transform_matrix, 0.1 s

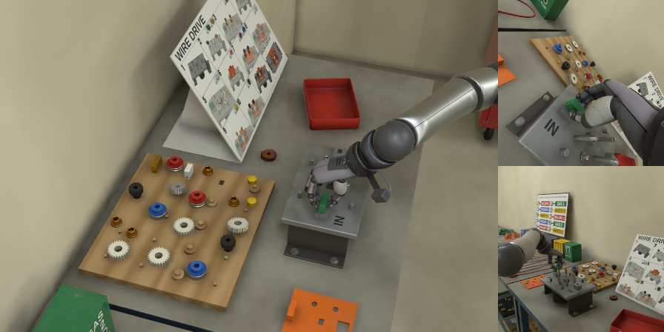R 441 -249 125, 4 -2 -100, 99 -15 4, 7, tips 13 29 103, 20 49 104, 5 49 105, -8 36 47. Base. Camera 503 636 1075, 7 -71 -70, -100 -10 1
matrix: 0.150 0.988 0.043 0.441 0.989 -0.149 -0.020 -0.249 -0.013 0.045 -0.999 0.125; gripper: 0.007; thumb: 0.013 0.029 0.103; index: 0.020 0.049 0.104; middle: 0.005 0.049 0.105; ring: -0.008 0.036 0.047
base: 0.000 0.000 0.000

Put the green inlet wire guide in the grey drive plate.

matrix: 0.150 0.988 0.042 0.441 0.989 -0.149 -0.020 -0.250 -0.013 0.045 -0.999 0.123; gripper: 0.000; thumb: 0.015 0.044 0.098; index: 0.019 0.043 0.103; middle: 0.004 0.041 0.101; ring: -0.008 0.035 0.047
